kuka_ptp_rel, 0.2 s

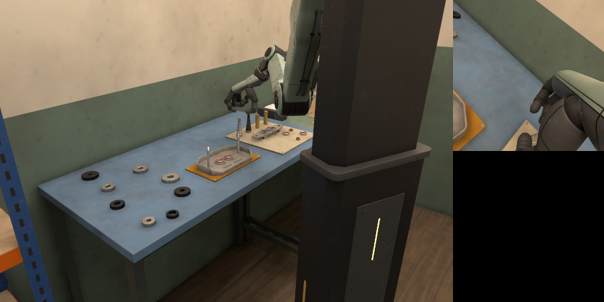R joints 23 24 84 35 -93 -55, 643 -93 124, -5 8 -100, 76 65 1, 23, tips 23 27 129, 22 86 130, 8 52 90, -13 48 79. Torso joints 778. Base. Camera -642 552 593, 83 -37 -40, -42 -91 -2

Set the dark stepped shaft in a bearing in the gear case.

PTP_REL {A1 1.35, A2 4.97, A3 -8.43, A4 -1.07, A5 4.44, A6 2.48}
GRIP(23.7)
